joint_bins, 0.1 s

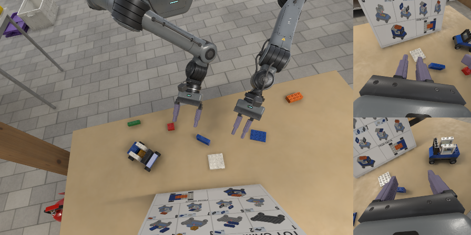R joints 104 -24 -134 80 -84 -20 48, 559 -6 133, 72 -42 -55, -50 -87 0, 80. L joints 71 53 -88 93 -22 -6 -101, 660 182 134, 63 -53 -57, -65 -76 0, 24. Torso joints 336. Camera 899 2 785, -49 -5 -87, 17 97 -15

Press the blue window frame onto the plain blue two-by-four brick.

130 130 128 130 132 125 124 218 128 128 128 128 128 128 128 66 128
